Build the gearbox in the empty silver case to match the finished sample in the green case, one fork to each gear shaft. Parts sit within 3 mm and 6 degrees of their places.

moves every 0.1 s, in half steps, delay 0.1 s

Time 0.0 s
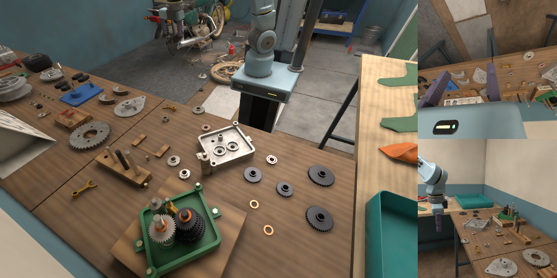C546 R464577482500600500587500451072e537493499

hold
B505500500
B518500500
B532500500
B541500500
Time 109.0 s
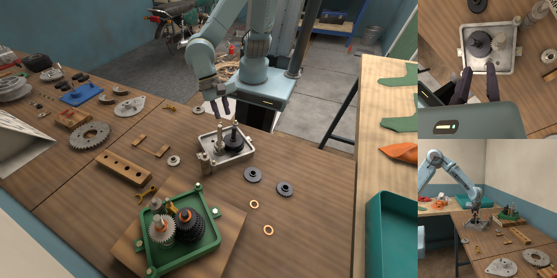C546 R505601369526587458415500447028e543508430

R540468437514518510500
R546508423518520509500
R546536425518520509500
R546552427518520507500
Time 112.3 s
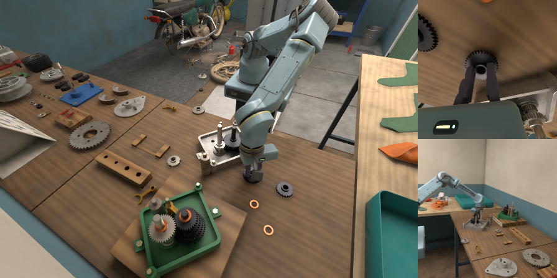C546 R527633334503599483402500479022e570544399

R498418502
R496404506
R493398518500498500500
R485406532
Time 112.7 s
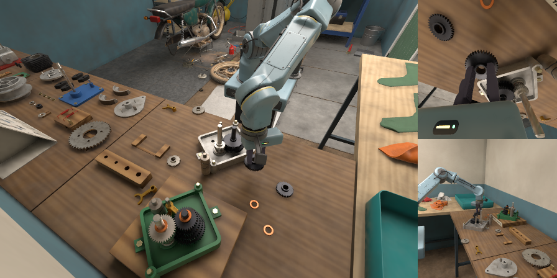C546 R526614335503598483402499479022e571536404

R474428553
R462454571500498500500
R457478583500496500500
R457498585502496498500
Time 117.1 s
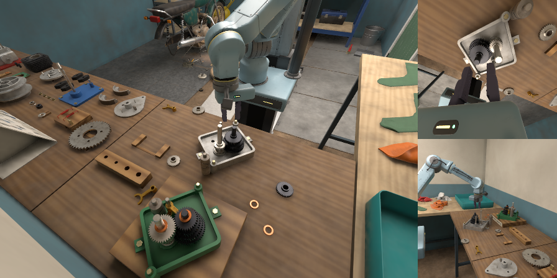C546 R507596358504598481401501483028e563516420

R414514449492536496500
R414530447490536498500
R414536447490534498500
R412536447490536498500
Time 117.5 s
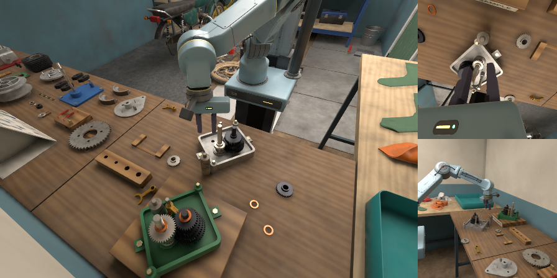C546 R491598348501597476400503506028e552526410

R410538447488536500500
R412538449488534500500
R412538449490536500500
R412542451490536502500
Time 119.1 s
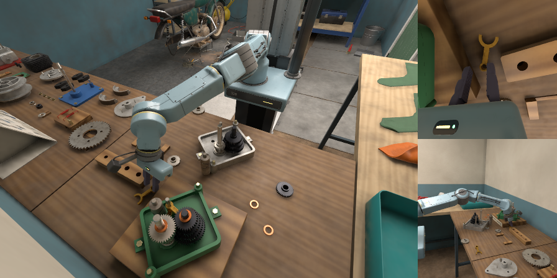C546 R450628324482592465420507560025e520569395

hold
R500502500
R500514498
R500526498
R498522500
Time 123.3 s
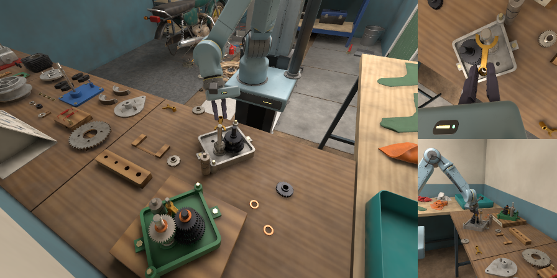C546 R504605370511582444402500479016e547507431

R498506500
R500510500
R500510500
R500508500
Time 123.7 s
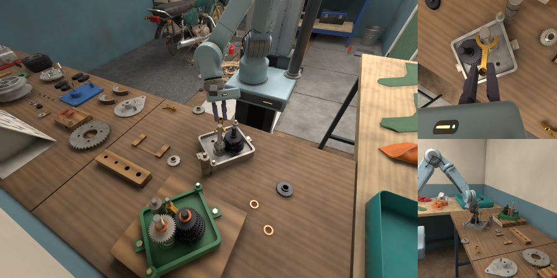C546 R504607370511582444402500480016e547508430

R500506500
hold
hold
R500520502
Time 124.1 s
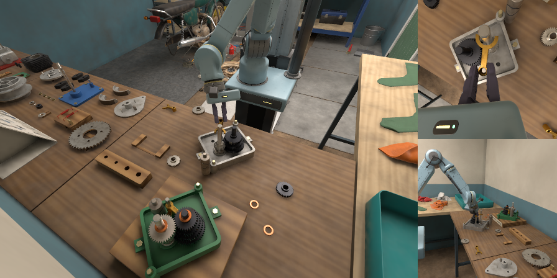C546 R504608369511582444402500480016e547508429

R500542502
R500550500
R500548500
R500538500
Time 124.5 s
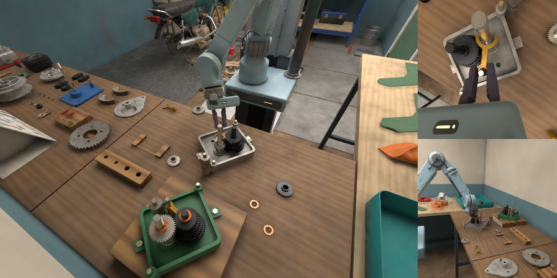C546 R504616370511582444402499480016e545512425

R500526500
R500512502
R500504500
hold
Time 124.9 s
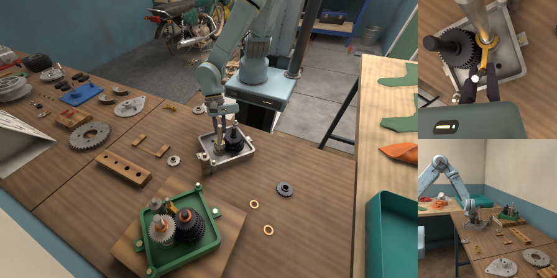C546 R504622370511582444402499480016e543515421

hold
R498502498500500500510
R498502498500500500507
hold
hold
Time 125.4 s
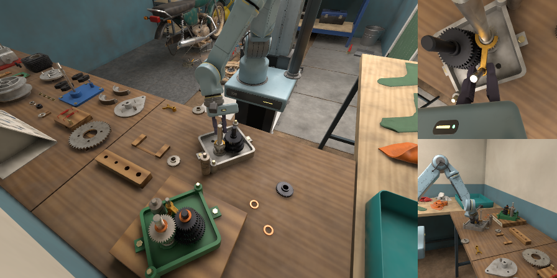C546 R503622370511582444402500480023e543516421

hold
R498498500
hold
hold
hold
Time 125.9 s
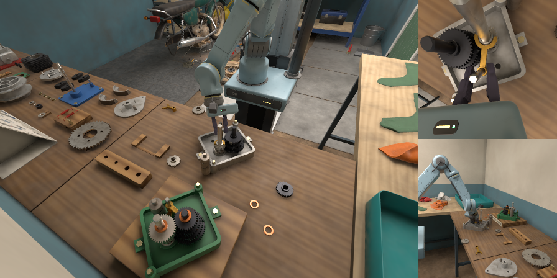C546 R503622370511582444402500480023e543516421

R500472500
R500442500e517468533
R494418498
R482412491500498500500
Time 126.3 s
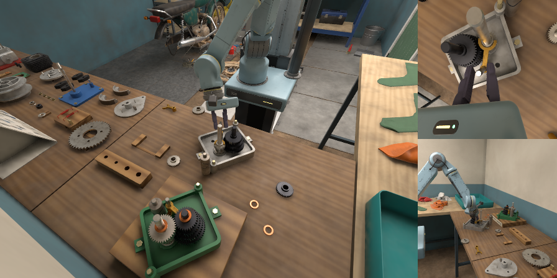C546 R503613370511582444402500480023e545512425

R451444476500494500500
R425490460500490500500
R415534455500488500500
R421554459500488500500
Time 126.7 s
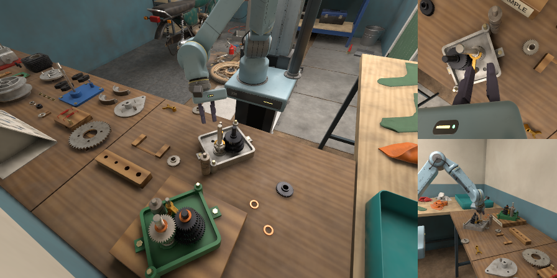C546 R493604364513582444403500476023e541511426

R423562460500490500500
R423566460500490500500
R425566462500490500500
R427564462500490500500
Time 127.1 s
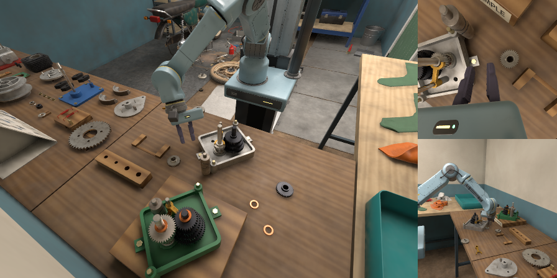C546 R474618355519582447406500467023e525527414

R441552468498492500500
R457538477
R480520489498498502500
hold
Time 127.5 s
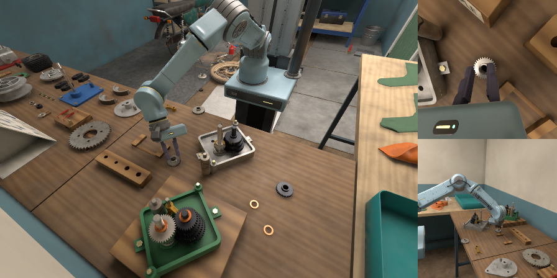C546 R462629349522582447407500462023e513543409

R498498500500500500500
hold
hold
R502500502500500500505
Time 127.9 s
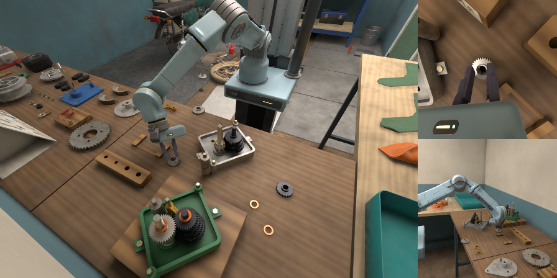C546 R462629348522582447408500462023e512544409

hold
R500500500
hold
R500502500
R500510500
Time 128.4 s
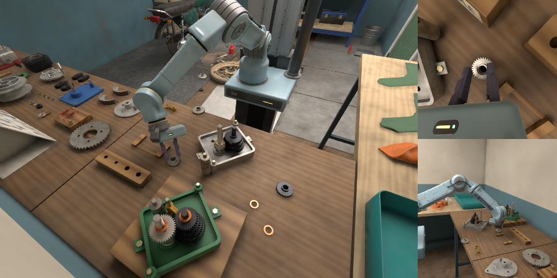C546 R462629349522582447408500462028e512543409

R500520500
R500518500
R500512500
hold
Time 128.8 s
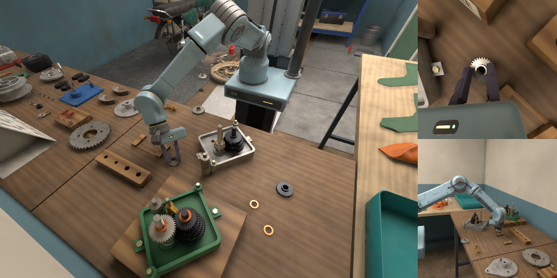C546 R462632349522582447408500462028e511545408

hold
hold
R500500500500500500472
hold
hold
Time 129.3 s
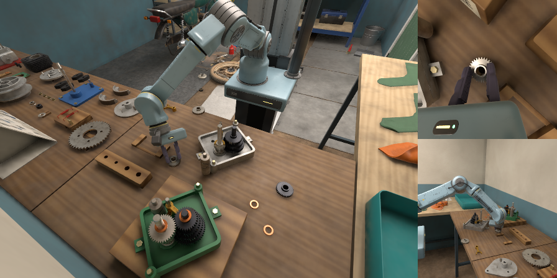C546 R462633349522582447408500462028e511545408

hold
hold
hold
hold
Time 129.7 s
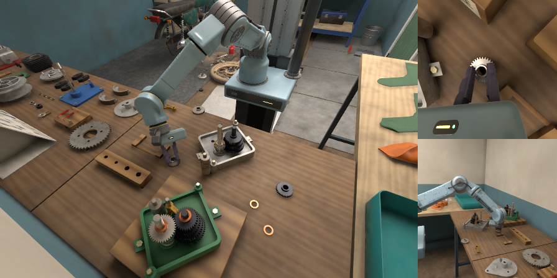C546 R462633349522582447408500462022e511546408

hold
R502474500
R504444500e520470507
R512420502
R524408503
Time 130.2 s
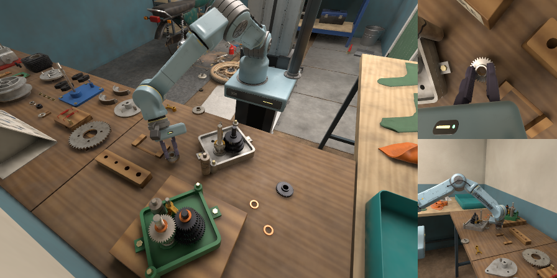C546 R463625349522582447408500462022e513542409

R538404507
R550410510
R560424510
R572432514
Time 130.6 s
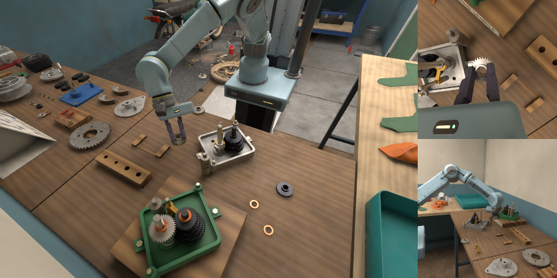C546 R472605350521582447407500462022e522528414

R583442515
R587452515
R593468515
R589486517
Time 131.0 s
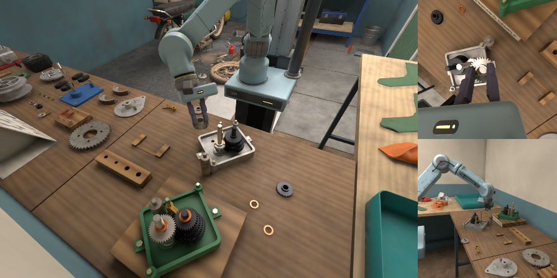C546 R490593353521582447407500462022e536515423

R562510512
R532530505
R512526500
hold
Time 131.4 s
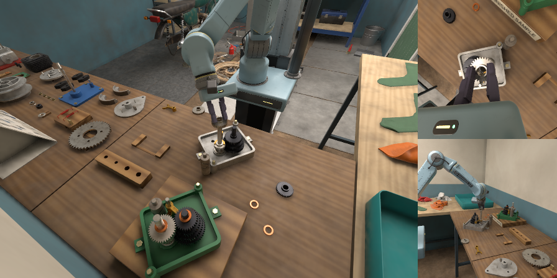C546 R502596355522582447407500462022e544510427

R500500502
hold
Re506504496
R500506500
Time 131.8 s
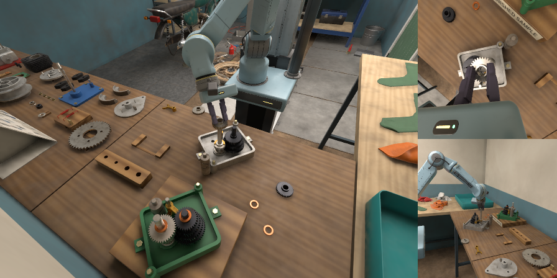C546 R502596356522582447407500462022e544510427

R500514498
R498514500
R500510500
hold
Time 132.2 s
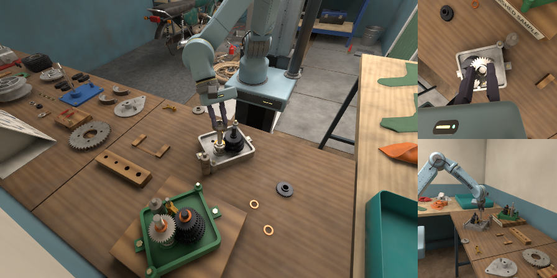C546 R502599355522582447408500462022e545512425

hold
hold
R500528500
R500558500
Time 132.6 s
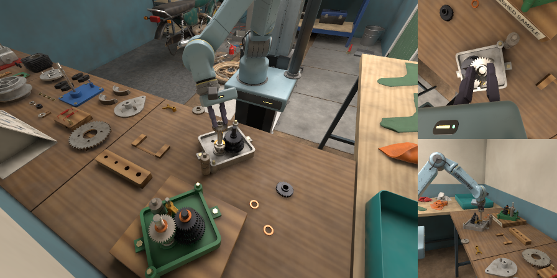C546 R502600355522582447407500462022e545512425

R498570500
R500564502
R500548502
R500528500
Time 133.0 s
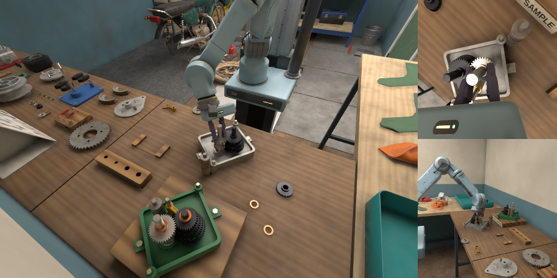C546 R502615356522582447407500462022e541518419

R500510500
hold
R500500500
hold
hold
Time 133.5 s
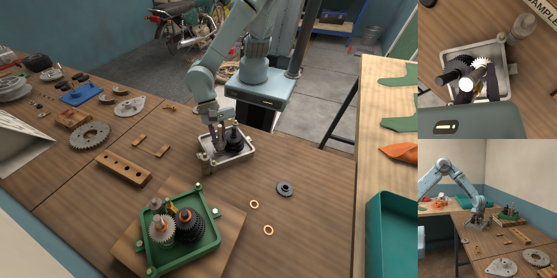C546 R502617356522582447407500462022e541520417

hold
hold
R498502500500500500510
R498502498500500500506
R498500498
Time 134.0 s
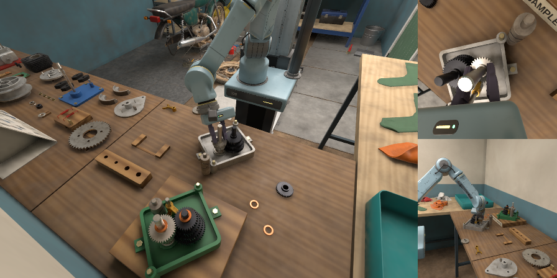C546 R502617356522582447407500462030e540520417

hold
hold
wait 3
R500474500
R500444500
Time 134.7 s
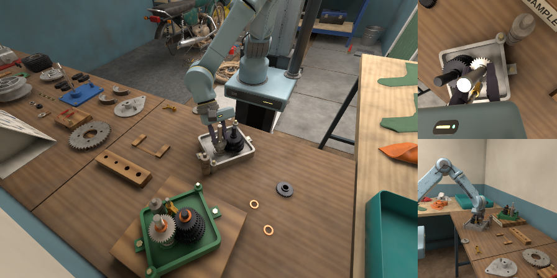C546 R502617355522582447407500462028e540520417

R498418504
R492414510502500500500
R473444537508496502500
R450482568512492504500
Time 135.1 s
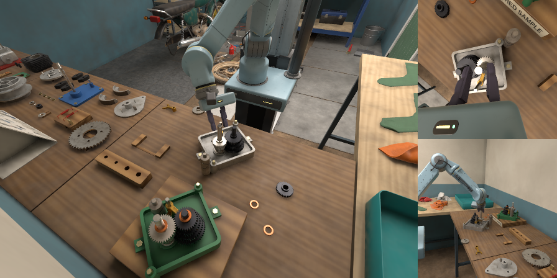C546 R501601356522582447408500462028e543512424

R439514582514490504500
R439528584514492504500e466504503
R443534580514492504500
R443536580514490504500
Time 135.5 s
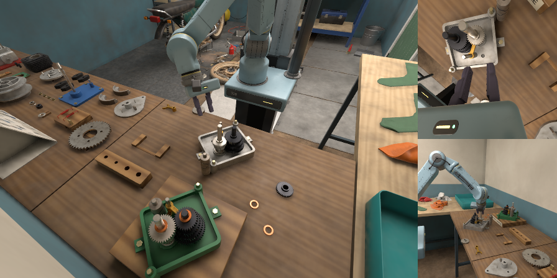C546 R489602373522588457410502456028e536511428

R439536582514490506500
R439534582514492506500
R441534580514492506500
R441534580514492506500
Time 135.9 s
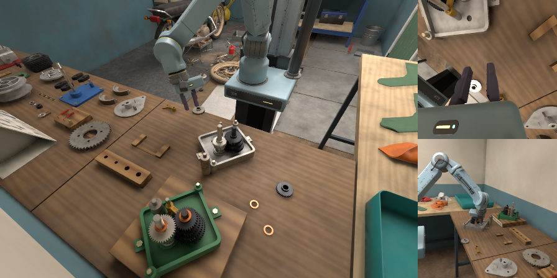C546 R476609391522592468413504450028e527513428

R441536580514492506500
R441538580514492506500
R440542578514492506500
R448546570512492506500
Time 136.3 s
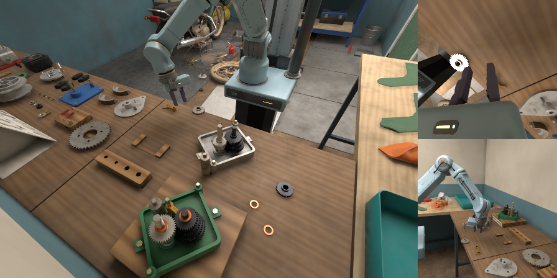C546 R465616407520595478416505446028e516518429

R462548551510494504500
R477544531
R492524512502500502500
R498508504
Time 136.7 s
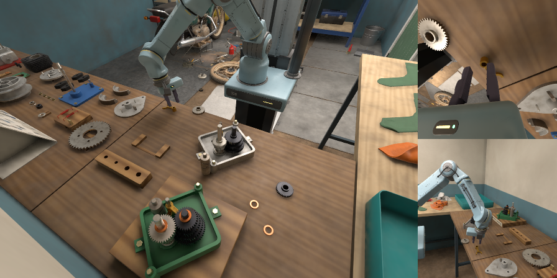C546 R454627421518597487419508442028e507524428

hold
hold
R502506500500500500495
R502512500
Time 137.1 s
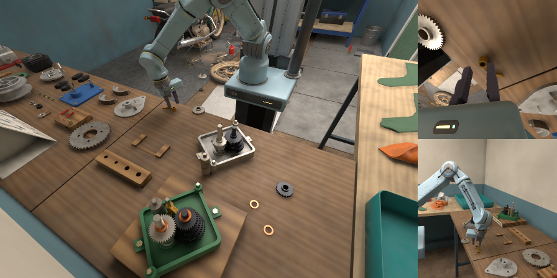C546 R454628421518598488419507442028e507524427

R500518500
R500522500
R500518500
R500512500
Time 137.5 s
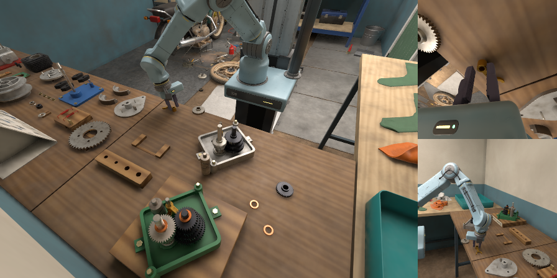C546 R454633421518598488419507442023e505526426

hold
hold
hold
R500500500500500500477
hold
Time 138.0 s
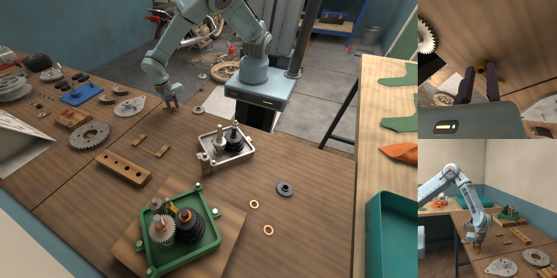C546 R454634421518598488419507442023e505527426

hold
hold
hold
hold
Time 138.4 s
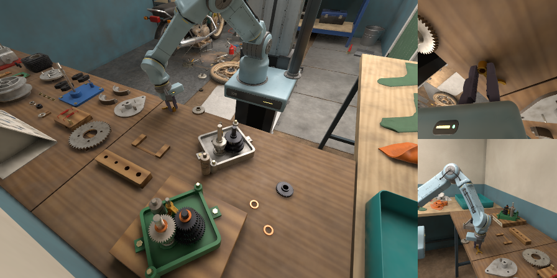C546 R454634421518598488419507442016e505527426

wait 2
R504482496500492500500
R510464492500482502500
R518460485502474502500
R521468483502468502500e530482499
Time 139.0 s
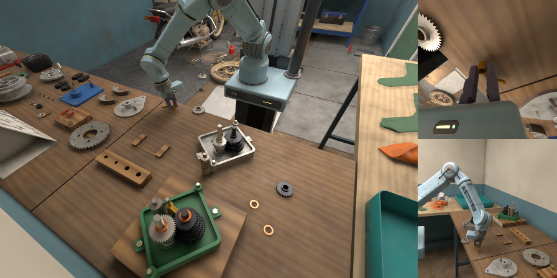C546 R455630420518598489423507437016e507525427

R523474481502464502500
R523476481500462502500
R523478479500462502500
R521482481502464502500
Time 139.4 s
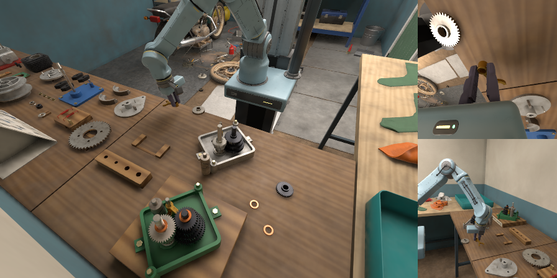C546 R460624417519598494439507421016e513521427

R523482479500464502500
R521484481500464502500
R521484481500464504500
R523484479500464504500
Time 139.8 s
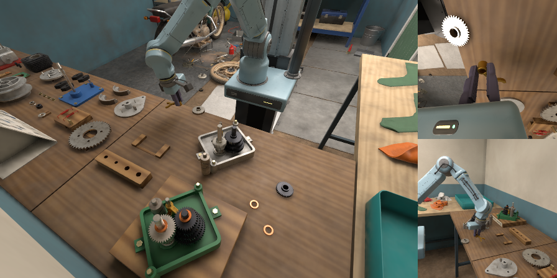C546 R465620412518598500467506406016e517517428

R523484481500464502500
R521484481500464502500
R521484479500464502500
R521484479498464502500
